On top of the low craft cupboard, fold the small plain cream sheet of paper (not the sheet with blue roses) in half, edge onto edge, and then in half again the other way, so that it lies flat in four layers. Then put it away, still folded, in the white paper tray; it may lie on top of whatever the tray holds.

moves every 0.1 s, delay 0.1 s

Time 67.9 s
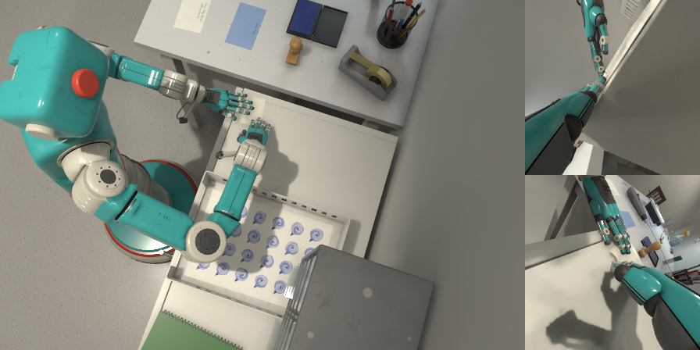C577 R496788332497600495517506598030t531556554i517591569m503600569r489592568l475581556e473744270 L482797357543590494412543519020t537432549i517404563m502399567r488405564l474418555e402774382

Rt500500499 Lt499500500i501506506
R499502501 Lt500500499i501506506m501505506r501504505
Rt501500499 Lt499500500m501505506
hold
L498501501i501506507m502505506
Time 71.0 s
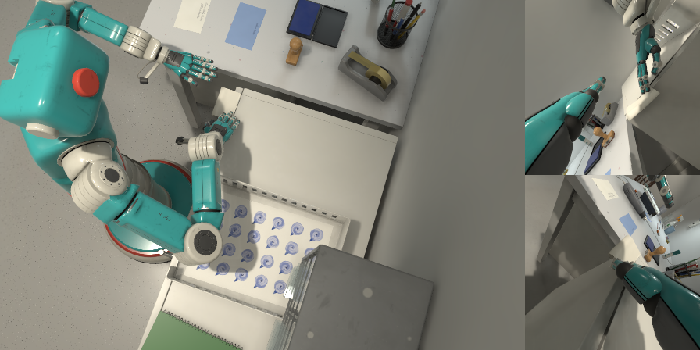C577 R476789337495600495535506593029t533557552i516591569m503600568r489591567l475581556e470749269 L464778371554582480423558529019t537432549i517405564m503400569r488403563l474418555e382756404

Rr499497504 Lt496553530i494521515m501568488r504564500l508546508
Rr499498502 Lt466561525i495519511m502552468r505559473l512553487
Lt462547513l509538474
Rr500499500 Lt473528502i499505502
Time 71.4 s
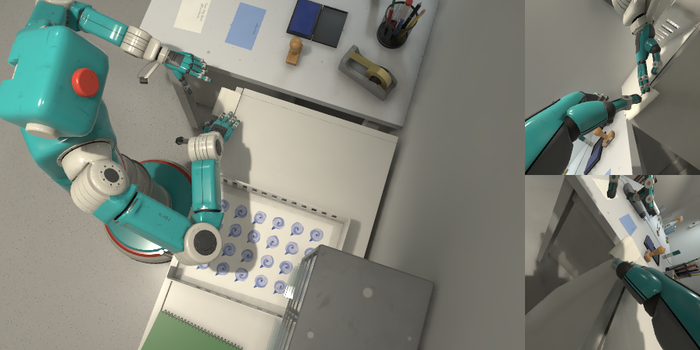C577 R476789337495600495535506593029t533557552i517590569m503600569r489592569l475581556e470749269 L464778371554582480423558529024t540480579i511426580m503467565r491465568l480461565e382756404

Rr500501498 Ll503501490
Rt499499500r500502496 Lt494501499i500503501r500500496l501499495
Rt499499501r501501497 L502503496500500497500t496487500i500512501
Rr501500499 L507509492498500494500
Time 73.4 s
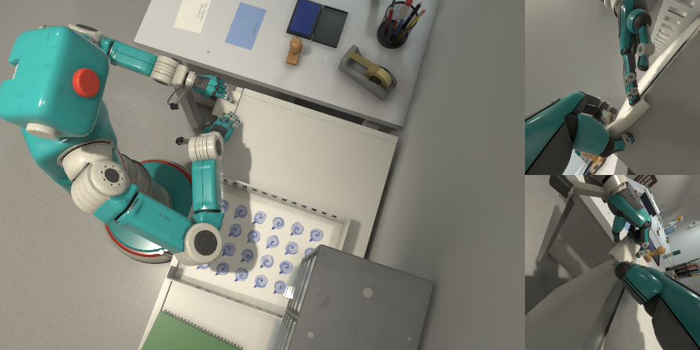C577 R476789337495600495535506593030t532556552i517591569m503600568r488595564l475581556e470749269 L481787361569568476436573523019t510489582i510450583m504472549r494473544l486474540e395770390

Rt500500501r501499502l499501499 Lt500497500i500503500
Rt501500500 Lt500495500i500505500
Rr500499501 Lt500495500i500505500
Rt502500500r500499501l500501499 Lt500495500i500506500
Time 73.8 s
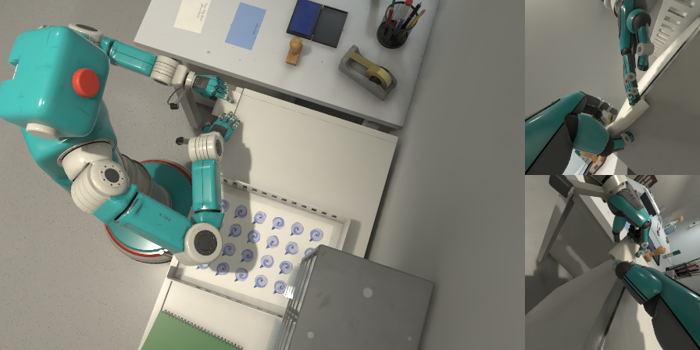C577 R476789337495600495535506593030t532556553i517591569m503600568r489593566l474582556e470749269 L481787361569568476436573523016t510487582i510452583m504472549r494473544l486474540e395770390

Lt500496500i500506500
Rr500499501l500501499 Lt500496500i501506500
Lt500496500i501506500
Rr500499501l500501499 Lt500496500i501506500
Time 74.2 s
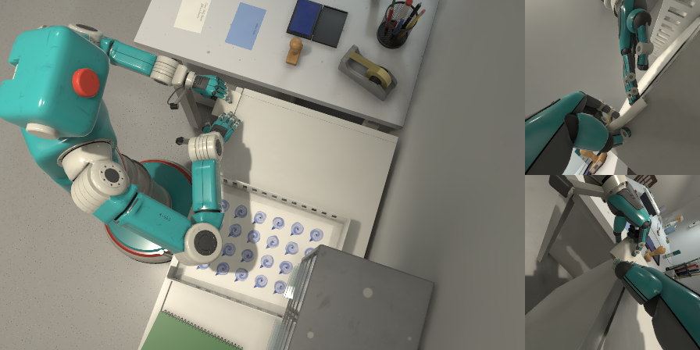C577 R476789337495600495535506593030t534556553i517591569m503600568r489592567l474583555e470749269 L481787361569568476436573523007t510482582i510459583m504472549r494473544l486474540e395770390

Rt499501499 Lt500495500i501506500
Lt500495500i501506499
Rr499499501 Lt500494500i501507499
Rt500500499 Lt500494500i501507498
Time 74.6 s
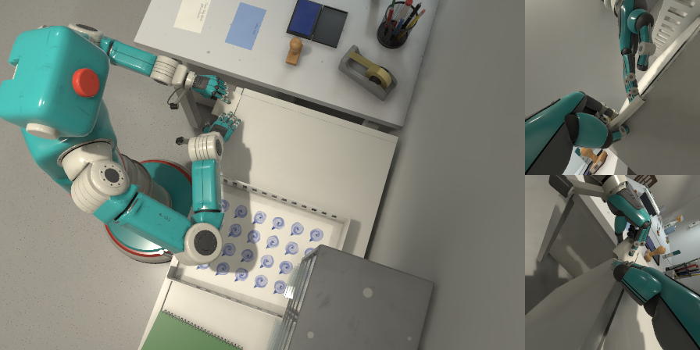C577 R476789337495600495535506593029t533556552i517591569m503600568r489592567l474583554e470749269 L481787361569568476436573523001t510478582i511464584m504472549r494473544l486474540e395770390

Lt500493500
Lt500492499i500503499
Rr500499501 Li500504499
Lt501490496i501510496r500500499l500500499
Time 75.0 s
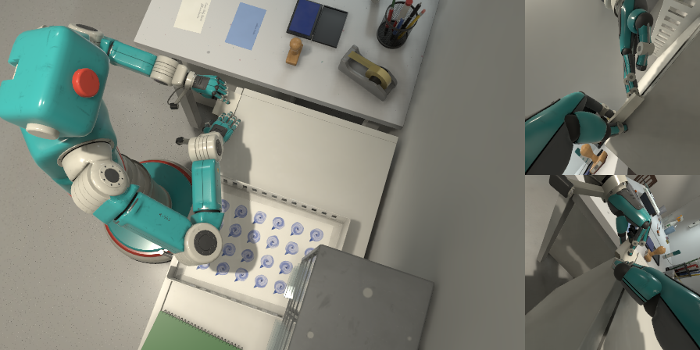C577 R476789337495600495535506593029t533557551i517591569m503600568r489592567l474583553e470749269 L481787361569568476436573523000t510475583i511465583m504471549r494473544l486474540e395770390

Rr501499501 Lt501489496i502511496m500500498r500500498l500500498
Rt501500500
Lm500500498r500500498
Lm500500498r500500498l501500498
Lm500500498
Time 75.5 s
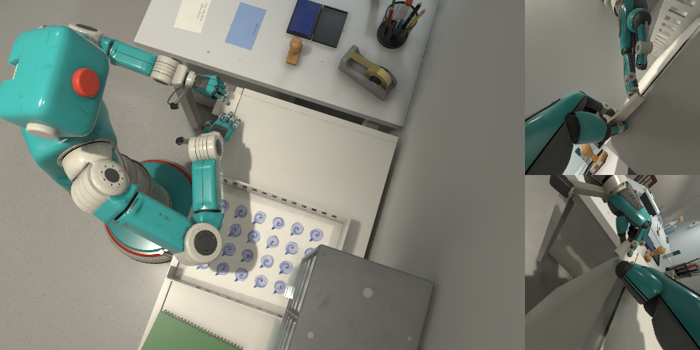C577 R476789337495600495535506593029t534557551i517590569m503600568r489592568l474583553e470749269 L481787361569568476436573523000t511474583i515465584m504471546r494473541l486474538e395770390

L499499499m500500498r500500498
Rt500501500r500499501 L499498499m500500498
L499497499r500499499l500499499
L499497499
R498497499t500500499 L500496499
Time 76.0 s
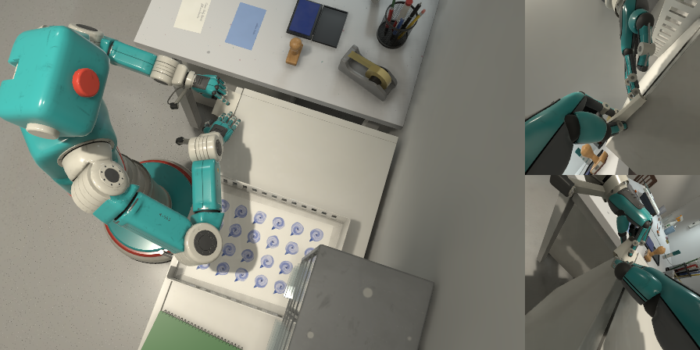C577 R476789337495600495535506593028t534557551i517590569m503600568r489592568l474583553e470749269 L481786361569568476436573523000t511474583i515465583m504471544r494473540l486474536e395770390

R497491497 L500495499
R496485494m500499501r500499501 L500494499
R495480490r500499501 L500494499
R500474489 L500494499
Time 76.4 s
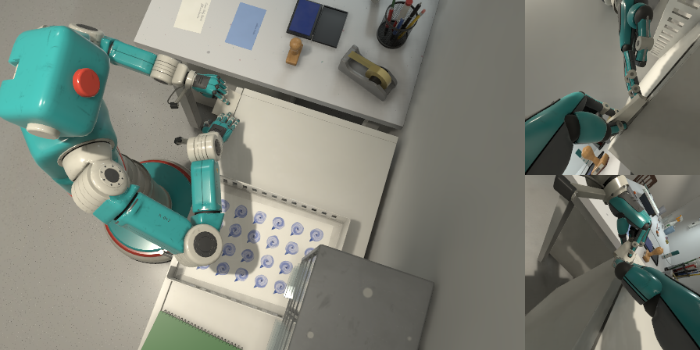C577 R475786336495600495535507593027t534557550i517590569m503599570r489591568l474583553e470748268 L481785361569568476436573523000t510474583i515465583m504471544r494473539l486473535e396770390

R508468490 L500494500
R511464494t501500500 L500494500
R510464497e507481500 L500494500
R505474499t500501500
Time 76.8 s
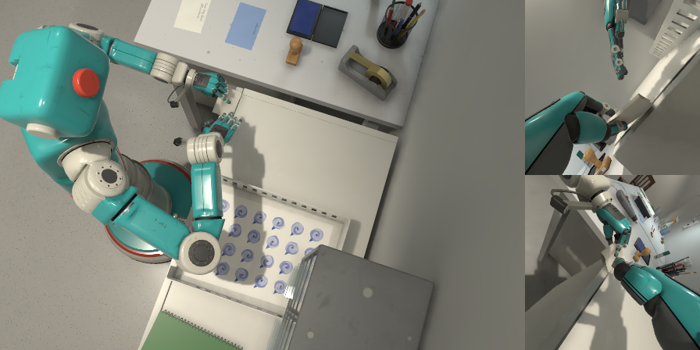C577 R478773332495600495535507593027t534557550i517590570m503598570r489590569l474583553e471741264 L482783360569568476436573523000t510474583i515466583m504471544r494473539l486473535e396770391

R502488499t500501500 L499498500
Rt499500499
Rt500500499
hold
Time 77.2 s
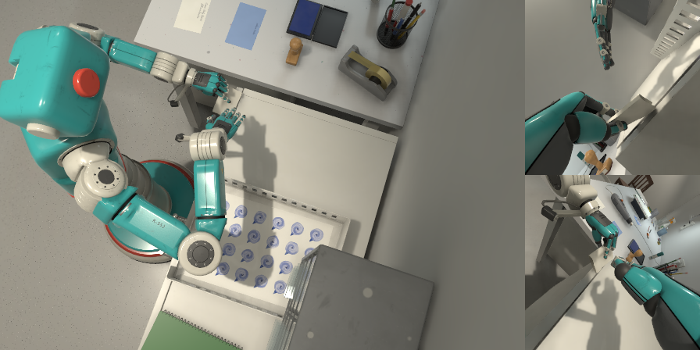C577 R480767332495600495535507593027t534558550i517590570m503598570r489590569l474583553e472737264 L482782360569568476436573523000t510474583i515466583m504471544r494473539l486473535e396770391

R503499497501502499500
R517496487504507497500
R531493477506511495500 L500497498500500501500
R538492473507513494500 L504488494501500503500
R538492472507514493500 L507480491502500504500
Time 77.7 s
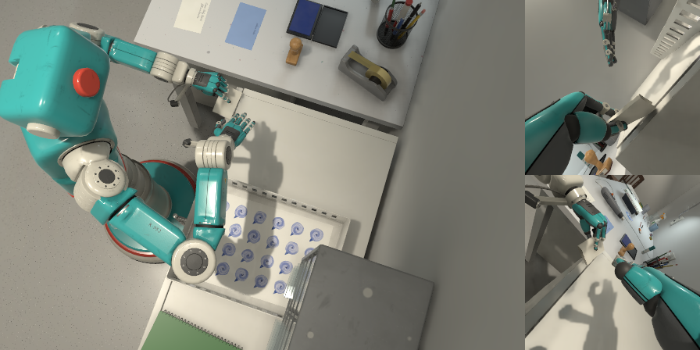C577 R487765327498600500543501590026t535558549i517590570m503598570r489590569l474583553e469735259 L482781360569569476435573523000t510474583i515466583m504471544r494473539l486473535e396770391

R538492472508514493500t501500500 L508476490502500505500
R538492473508514493500 L506476488502501505500
R538492473507514494500 L501477481502504506500
R532493471506514494500t500501500 L496478474503507506500
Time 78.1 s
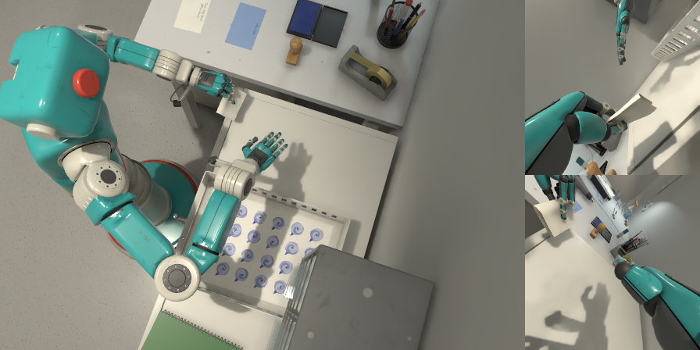C577 R504762316508599511560487579026t536558549i517590570m503598570r489590569l474583553e464730252 L485773356564574478431567525000t510474583i515466583m504471544r494473539l486473535e403770390

R514495464504513496500t500501500 L494479471503508506500
R498498456501512498500t500500499 L493479470503508505500
R490499453500512500500 L492479469502508505500
R489499453500512500500 L493481469502507505500
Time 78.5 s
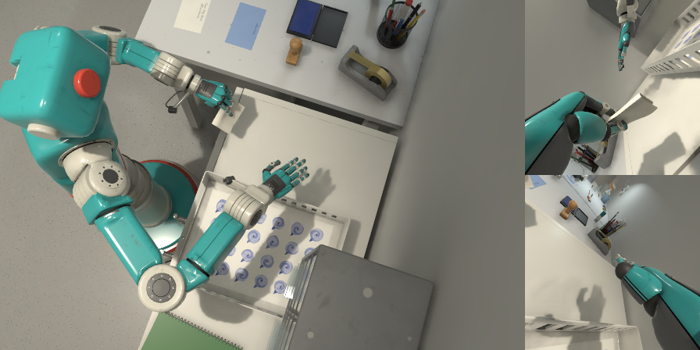C577 R512760302516598514572479566026t536559549i517590570m503598570r489590569l474583553e456724246 L484764344554580475428560535000t510474583i515466583m504471544r494473539l486473535e412768388

R489500454500512500500 L493488466501506503500
R488500454500513500500 L493495462501506501500
R484499458500514500500e474483496 L492498460500506500500
R481499462499514500500 L492498459500506500500
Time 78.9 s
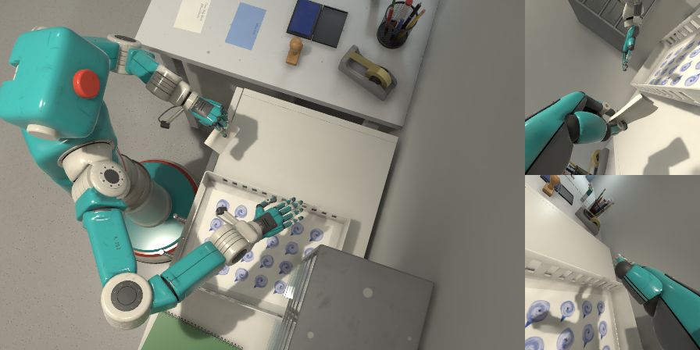C577 R508761282518598512583479551026t536558548i517590570m503598570r489590569l474583553e444713242 L481759330548583472429556543000t510474583i515466583m504471544r494473539l486473535e420768381

R479499464500515500500t500501500 L492498460500506500500
R479500464500515500500 L492498460500506500500
R479500464500515500500 L492498460499506500500e514494478
R479500464500515500500 L494501459499505500500e518489483
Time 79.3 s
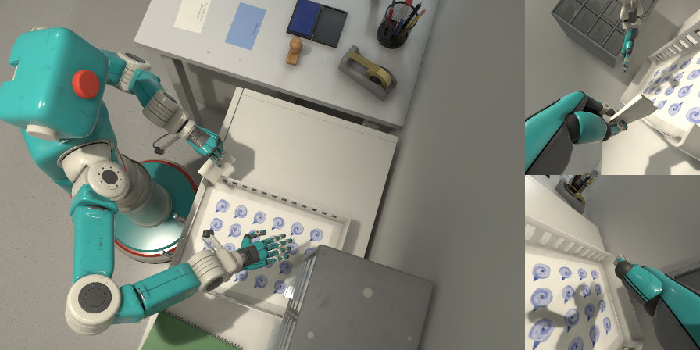C577 R501760266520598507592478533026t536559548i517590570m503598570r489590569l474583553e432706241 L479759312545583468433556549000t510474583i515466583m504471544r494473539l486473535e425768370

R479499464500515500500 L499509456500503500500e519486481
R481499468499513500500 L504517454501501501500e519484475
R488499481499508500500 L506520452e517482470
L505523458501500501500e513483472
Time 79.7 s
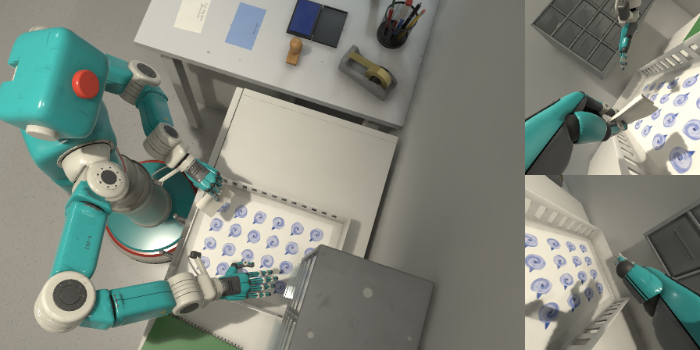C577 R493761250521598503597479513025t536559548i517590570m503598570r489590569l474583553e423703243 L479762294543584466435555552000t510474583i515466583m504471544r494473539l486473535e432763361

Rt501500500 L502530477501500501500e504493484
L499534495501500501500e496504495
L497527502
Rt501500500 L497518503
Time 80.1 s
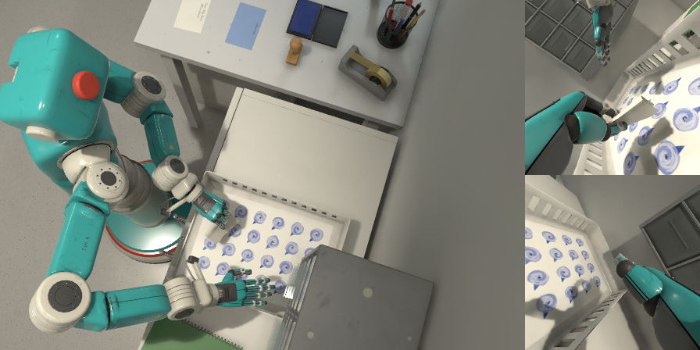C577 R492761249521598502597479511025t536559548i517590570m503598570r489590569l474583553e422703243 L481774283542585467434553553000t510474583i515466583m504471544r494473539l486473535e435760354

Rt501500500 L497513502
Rt501500500 L497510502
Rt500500499 L498505501
Rt499500500
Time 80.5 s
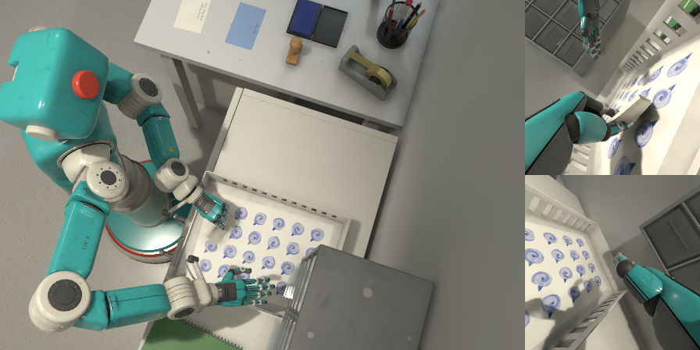C577 R492760249521598502597479511025t538559548i517590570m503598570r489590569l474583553e422703243 L480781283542585467434553553000t510474583i515466583m504471544r494473539l486473535e432763354

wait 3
Rt501500501
L499499501
hold
Rt499500499 L499499502
hold
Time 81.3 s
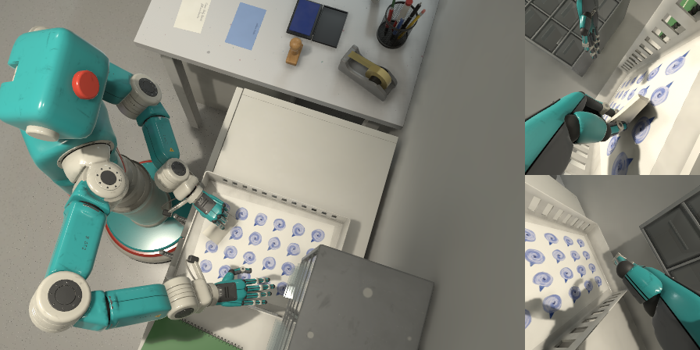C577 R492760249521598502597479511025t538559549i517590570m503598570r489590569l474583553e422703243 L480781284542585467434553553000t510474583i515466583m504471544r494473539l486473535e432763354

hold
Rt500499500
Rt500499501 Lt500491497
Lt500497498i497503498m500500502r500500501l500500501
Lt500507499i496493500m500500504l500501502
Rt500501500 Lt500512499i496486499m500500505
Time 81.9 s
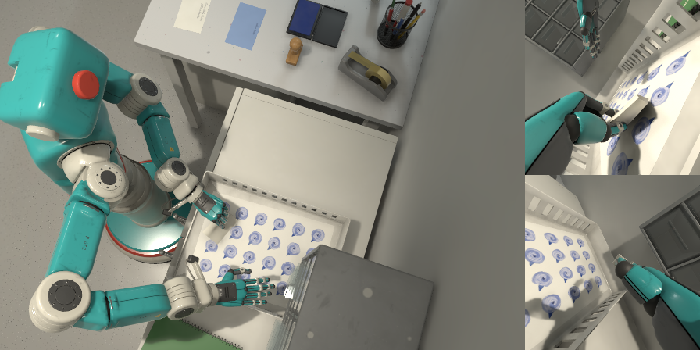C577 R492760249521598502597479511026t536558549i517590570m503598570r489590569l474583553e422703243 L480781284542585467434553553000t509475583i514465583m504471545r494473540l486473536e432763354

Lt501513499i497485499r500500501
Rt500500499 Lt500509500r500500501l500500501
Lt500504500i499496500l500500501
Rt499499500 Lr500500501l500500501
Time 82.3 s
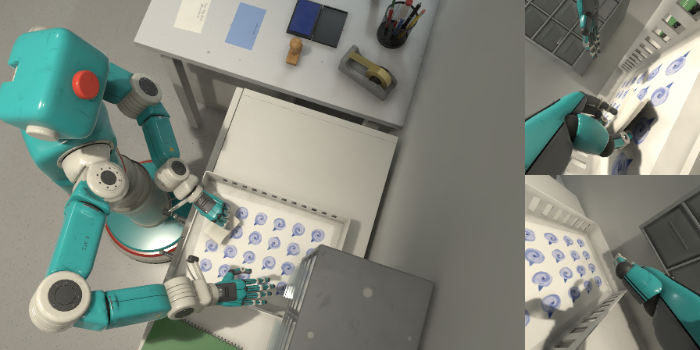C577 R492760249521598502597479511025t536559548i517590570m503598570r489590569l474583553e422703243 L480781284542585467434553553017t510487582i510451582m504471549r494473541l486474538e432763354

Lt500499500r500500501l500500501
L498498500t500499500
Rt501500500 Lr500501502l500500501
L497496502
Rt500501500 L495495504
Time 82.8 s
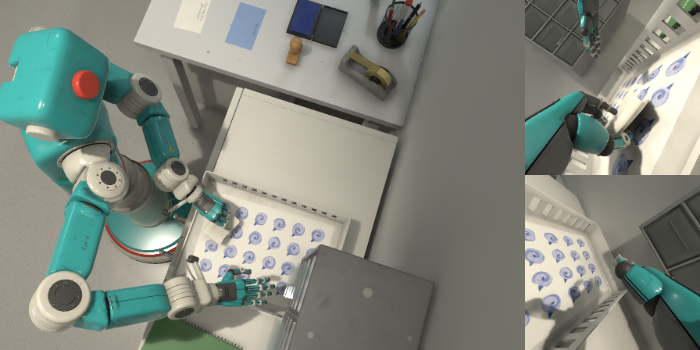C577 R492760249521598502597479511026t536558549i517590570m503598570r489590569l474583553e422703243 L480781284542585467434553553016t510487582i510451583m504471549r494473543l486474539e432763354

Rt500501500 L492495507501500501500
L488497509501500502500
L486500511501500502500
Rt500499500 L485502512502500502500
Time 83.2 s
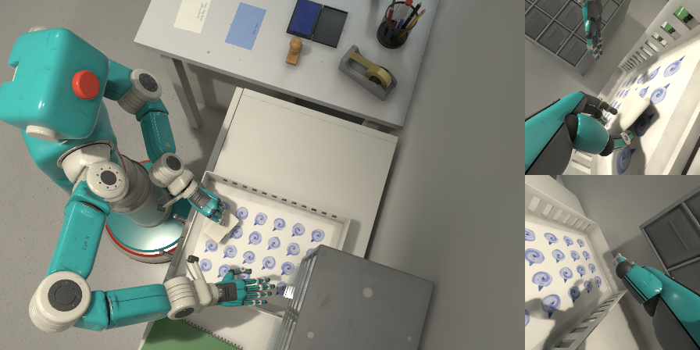C577 R492760249521598502597479511025t536559549i517590570m503598570r489590569l474583553e422703243 L477780287540586468433551554016t510487582i510451583m504471549r494474544l486474539e432764357

L486499511503500503500
L488491509503500503500
R499500501 L492478506503500503500
L495466503503500504500e516483499
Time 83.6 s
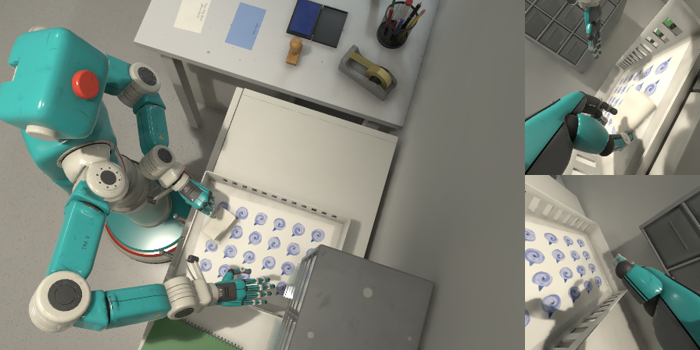C577 R492760249521598502597479511026t536558549i517590570m503598570r489590569l474583553e422703243 L472778291537589471431546556016t510487582i510451583m504471549r494474544l486474539e431765361

L498457500503500504500e525471497
Rt500501500 L501454498503500503500e530461496
L503457497503500503500e528457495
Rt499500500 L502465497503500503500e520462495
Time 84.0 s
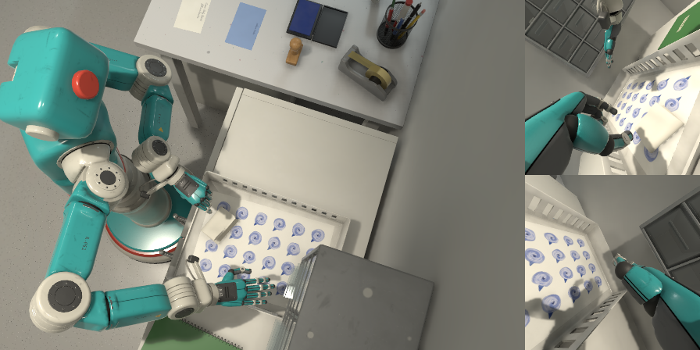C577 R492761249521598502597479511026t536558549i517590570m503598570r489590569l474583553e422703242 L472761290532592475429540558016t510487582i510451583m504471549r494474544l486474539e440754361

L500480498e510477496
L499493500500500501500
hold
hold
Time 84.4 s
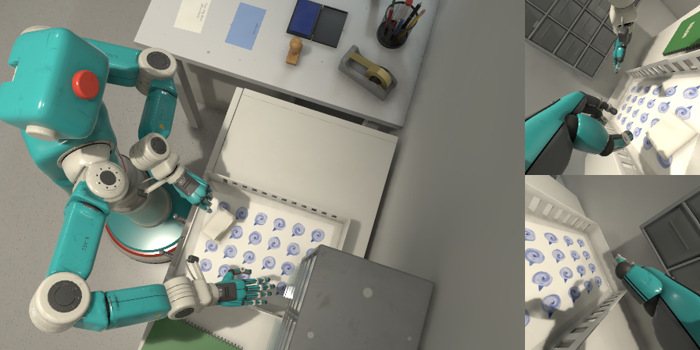C577 R492761249521598502597479511026t535558549i517590570m503598570r489590569l474583553e422703242 L472754290529593477428537558016t510487582i510451583m504471549r494474544l486474539e445744360

Lt502499500i501499500m500503501r500502501l501502501
Rt501500500 Lt512490500i504487500m500503506r500502507l501501506
Lt519476493i504485500m499498510r499497511l500498509
Lt514466483i504477496m499493513r499495513l499496511
Lt505467475i503478493m499491513r499492513l498494511
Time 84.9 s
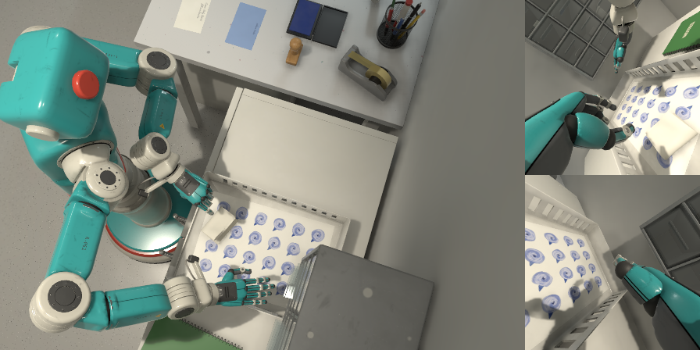C577 R492761249521598502597479511026t536558549i517590570m503598570r489590569l474583553e422703242 L472754290529593477428537558012t520479582i513441583m504473554r494475550l487475544e445744360

Rt500501500 Lt500478479i502479490m500488512r499490512l499492510
Lt500490487i502483490m500486511r500488511l499490509
Rt499500500 Lm500484509r499485509l499488508
Li501495496m500482507r499484507l498486506
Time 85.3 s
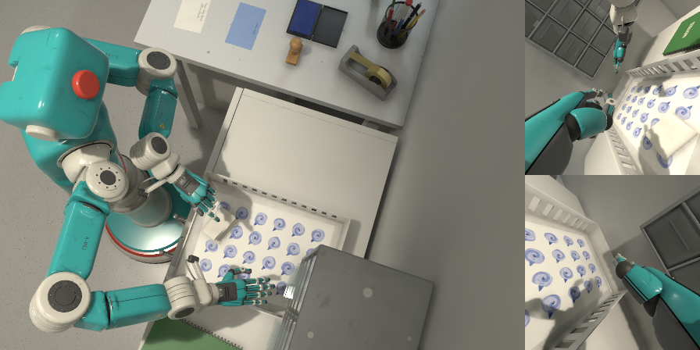C577 R492761249521598502597479511025t536559549i517590570m503598570r489590569l474583553e422703242 L472754290529593477428537558000t527446558i516415574m503460570r492464566l484466558e445744360

Rt500499500 Lm500480504r499482505l497485504
Rt501500500 Lm500479501r499481503l497484502
Lm500480499r499482501l497483499
Lm500485499r499485500l497485498
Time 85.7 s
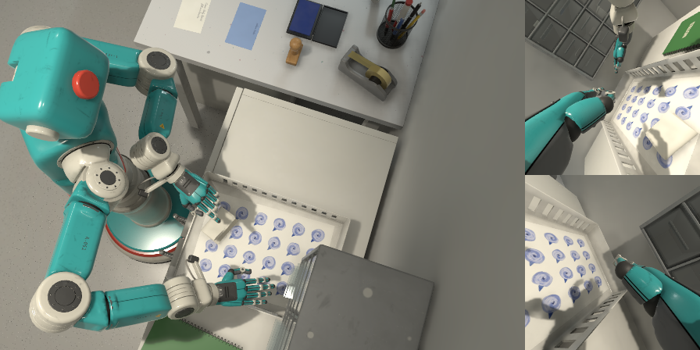C577 R492761249521598502597479511026t536558549i517590570m503598570r489590569l474583553e422703242 L472754290529593477428537558011t527445556i516412571m503437578r491443574l482449564e445744360

Rt501500500 L494507502502500502500t501499499m500489499r499489500l497488498e501498501
L486521504504499507500m500491500r499491500l498492499e501499503
Rt499500500 L480532506506499510500m500492499r500492500l499494499e498505503
L478537507507499512500m500493499r500492499l499494498e493515501
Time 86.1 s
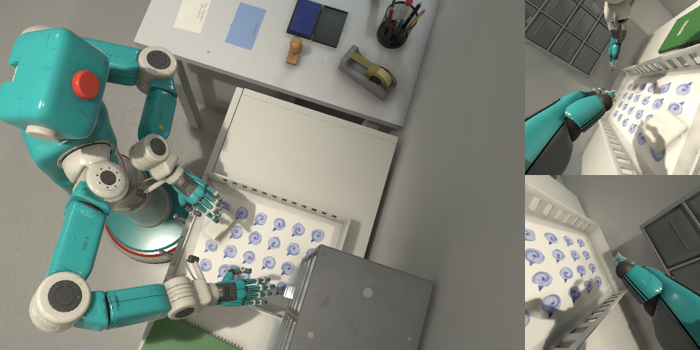C577 R492761249521598502597479511026t537558549i517590570m503598570r489590569l474583553e422703242 L470758291525595480426533559019t528445556i517412571m503420577r490426574l478432563e445744361

L478537508507499512500m500493498r500493498l498494498e491519500
L478537507507499512500t501500500m500493498r499493498l498494498e488523498
L483529506506499509500m500493497r499493498l498495497e489520497
L490514503503499505500m500494497r499494498l498495496e493511498
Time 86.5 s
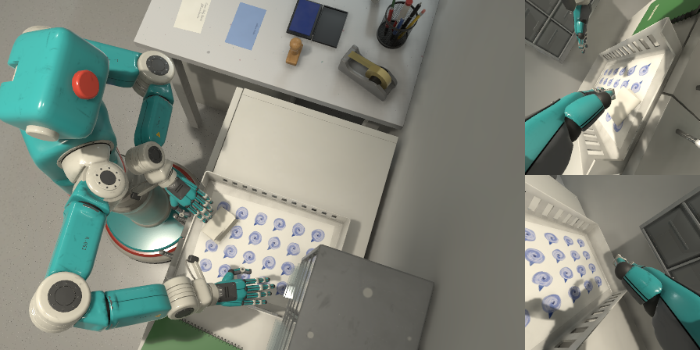C577 R492761249521598502597479511026t536559549i517590570m503598570r489590569l474583553e422703242 L461773293509599489421514560024t529445555i517411571m503410575r490417572l477424560e442751361

Rt501500500 L496503501t501500499m500494496r500494496l499496496
Lr500496497
Lt501500499m500497498
Rt501500500 L500501501t501500499
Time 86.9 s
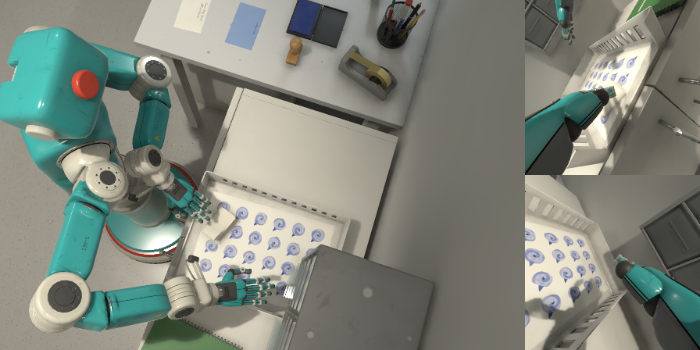C577 R492761249521598502597479511026t536559549i517590570m503598570r489590569l474583553e422703242 L459777294504600492420508559028t530445555i517411571m503403571r489409569l475419556e440754361

L501513502502500502500e494510497
Rt499500499 L502523502504500504500e487518495
L501521501e487516494
Rt499500500 L500513499e492509496
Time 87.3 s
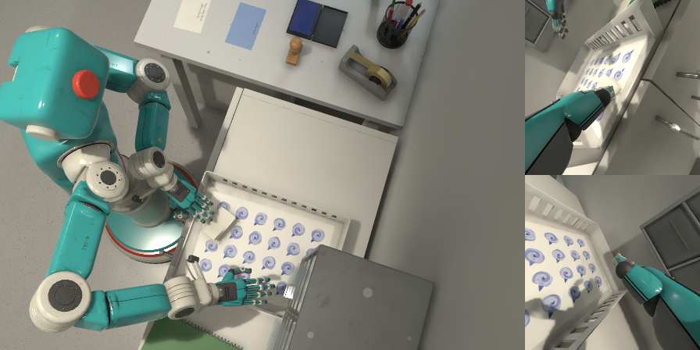C577 R492761249521598502597479511026t537559549i517590570m503598570r489590569l474583553e422703242 L460782295501600495420504560028t531444554i517411571m503401570r489408568l475419556e437758360

L502508498e496504496
L503506497
Rt501500501 L503505497
Rt501500500 L503506497e497504494
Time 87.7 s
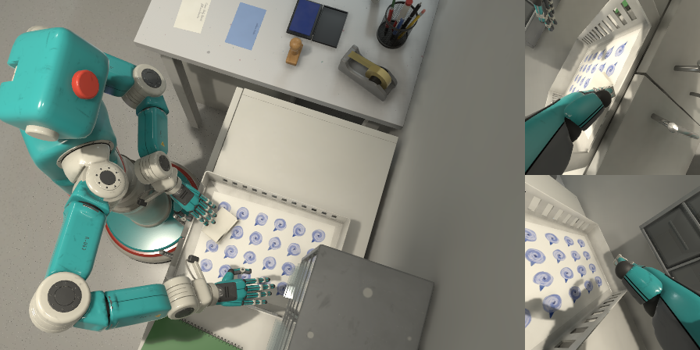C577 R492761249521598502597479511026t536559549i517590570m503598570r489590569l474583553e422703242 L461787294501600495420503560029t531444554i517411571m503401570r489408568l475419556e435760358

L502506498e495506495
L500505500i500499499e494506496
Rt499500499
hold
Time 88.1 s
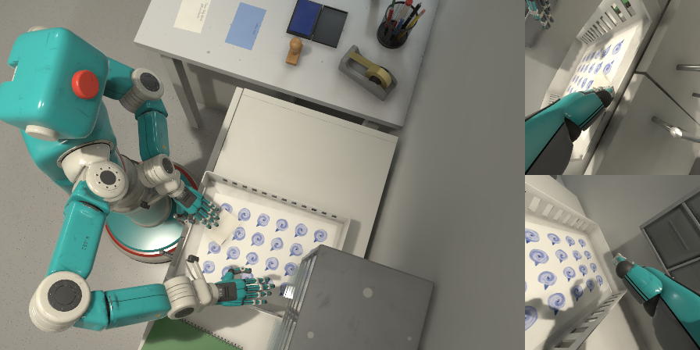C577 R492761249521598502597479511026t537559549i517590570m503598570r489590569l474583553e422703242 L462789293501600495420504560030t531444554i517410569m503399568r489407567l475419556e433762357

hold
Rt500500501 L499498501
L498494501
L497490502t501499499
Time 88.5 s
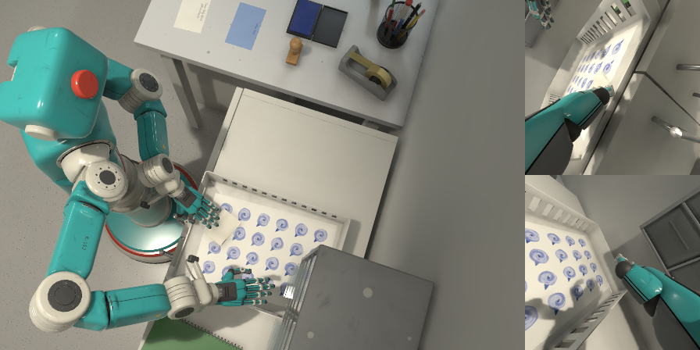C577 R492761249521598502597479511026t536559548i517590570m503598570r489590569l474583553e422703242 L462789293501600495420504560030t531445554i517410569m503399568r489407567l475419556e433763357

Rt501500500 L495486503500500500500
L493475505497500497500
L492465506494500493500
Rt500500499 L490460508491500491500e506494511
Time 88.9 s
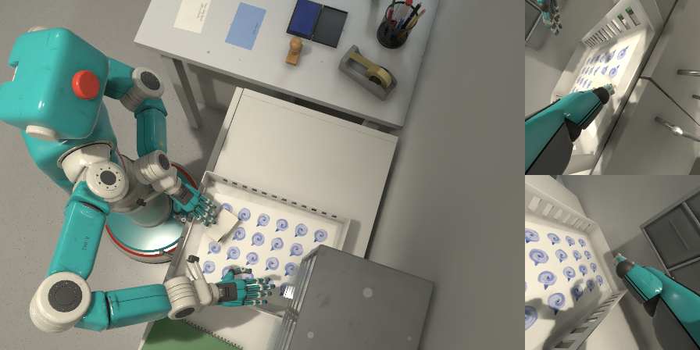C577 R492761249521598502597479511026t537559549i517590570m503598570r489590569l474583553e422703242 L461782294503600493420506560028t532444553i517411570m503401570r489408568l475419556e434762358

Rt499500500 L489463509491500490500e510489514
L492476507494500493500t499501501e508490510
Rt500500501
hold
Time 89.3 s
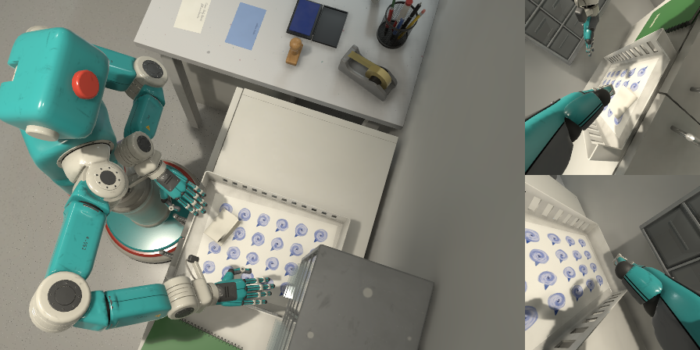C577 R492761249521598502597479511026t536559548i517590570m503598570r489590569l474583553e422703242 L458768296515597483422522558028t532444553i517411570m503401570r489408568l475419556e437759363

hold
Rt501500500
Rt500500499
Rt499500499
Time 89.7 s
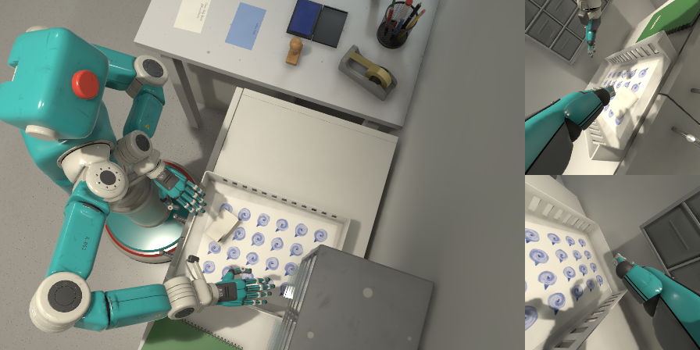C577 R492761249521598502597479511026t537559549i517590570m503598570r489590569l474583553e422703242 L457768296515597482422523558029t531445554i517411570m503401570r489408568l475419556e437758363

hold
hold
hold
Rt501500501
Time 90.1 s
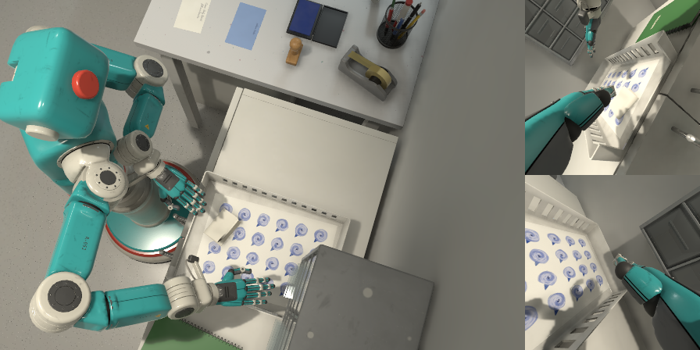C577 R492761249521598502597479511025t536559548i517590570m503598570r489590569l474583553e422703242 L457768296515597482422523558029t531445554i517411570m503401570r489408568l475419556e437758363

hold
Rt501500500
Rt501500500
Rt501500500
Rt500500499
Rt499500500 Lt499500501
hold
hold
hold
Rt500500501 Lt501500499
Rt501500501
hold
Rt499500499
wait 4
Rt500499501
Rt501500501
Rt501500500
hold
Rt501500500
Rt500500499
Rt499500500
done
